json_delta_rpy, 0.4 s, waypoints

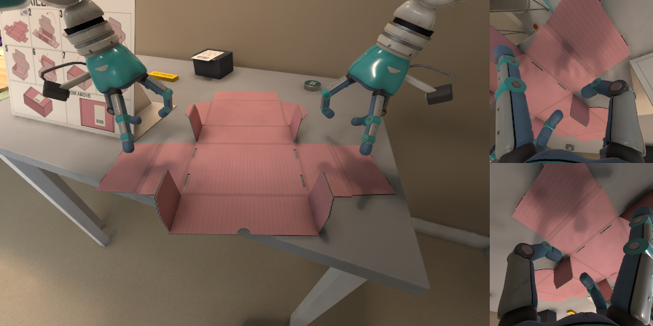R 499 -166 895, 3 28 -96, -4 96 28, 40, tips 0 -27 111, 96 0 109, 0 27 111, -96 0 109. L 487 198 894, 4 -26 -96, -3 96 -26, 40, tips 0 27 112, 94 0 111, 0 -27 111, -94 0 111. Base. Head 2 44. Camera 159 4 1098, 72 3 -69, 4 -100 0

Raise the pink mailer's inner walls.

{"right": {"position": {"x": -46.9, "y": -72.1, "z": -40.0}, "rotation": {"roll": -0.2, "pitch": -2.1, "yaw": -0.3}, "thumb": {"thumb_x": 0.0, "thumb_y": -0.3, "thumb_z": 0.2}, "index": {"index_x": 1.2, "index_y": 0.0, "index_z": -0.1}, "middle": {"middle_x": 0.0, "middle_y": 0.2, "middle_z": -0.4}, "ring": {"ring_x": -1.2, "ring_y": 0.0, "ring_z": -0.1}}, "left": {"position": {"x": -53.0, "y": 67.8, "z": -40.0}, "rotation": {"roll": 0.7, "pitch": 2.1, "yaw": -0.2}, "grip": 0.33, "thumb": {"thumb_x": 0.0, "thumb_y": -0.2, "thumb_z": -0.1}, "index": {"index_x": 2.1, "index_y": 0.0, "index_z": -1.8}, "middle": {"middle_x": 0.0, "middle_y": -0.3, "middle_z": 0.1}, "ring": {"ring_x": -2.1, "ring_y": 0.0, "ring_z": -1.9}}, "base": {"forward": 0.2, "left": 0.0, "turn_left": 0.0}}
